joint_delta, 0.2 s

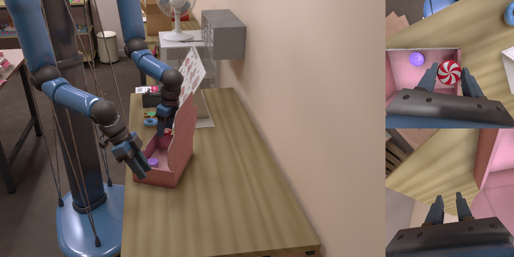R joints 2 1 90 14 -65 -28, 546 -187 891, 46 20 -87, -39 92 0, 30. L joints -20 4 88 6 -102 32, 393 75 868, -20 -4 -98, -19 98 0, 53. Torso joints 810. Base. Camera 1249 -804 1569, -55 67 -50, 78 63 -1

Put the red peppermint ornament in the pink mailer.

R499499501500500500500 L475543369520577550498 B500500500
